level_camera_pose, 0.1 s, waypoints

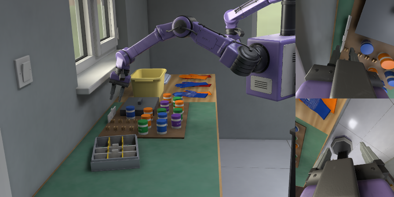R 448 363 2033, 0 100 0, 83 0 56, 94. L -181 485 1724, -29 96 2, 95 29 -9, 31. Base. Camera 604, -1 28 96, 100 5 0
R612591758500600500583500556094 L455621681471596502595529491031 B500500500

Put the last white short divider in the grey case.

L454623685470595504594530487031
